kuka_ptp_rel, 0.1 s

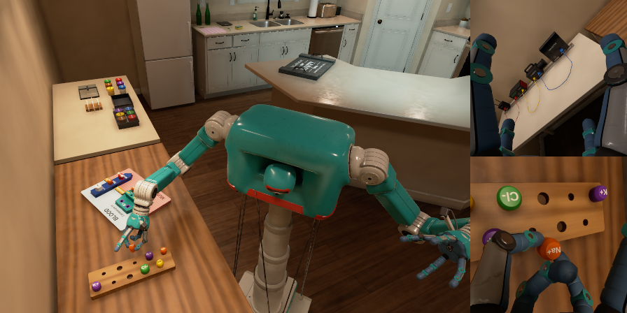R joints -3 39 3 115 36 -74 99, 436 -423 956, 57 5 -82, 7 -100 -1, 20, tips 0 -17 122, 94 0 110, 0 17 123, 17 0 79. L joints -14 37 61 123 -63 82 -128, 290 462 1253, 75 -65 -14, -66 -75 -3, 126, tips 0 73 123, 73 0 123, 0 -73 123, -73 0 123. Torso joints 584. Base. Camera 962 237 1904, -74 -35 -57, -45 89 3

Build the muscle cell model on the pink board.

R: PTP_REL {A1 -2.73, A2 -0.28, A3 2.32, A4 2.83, A5 -1.52, A6 -1.44, A7 3.16}
R: GRIP(5.3)
L: PTP_REL {A1 0.03, A2 0.03, A3 -0.05, A4 -0.08, A5 -0.02, A6 0.01, A7 -0.03}
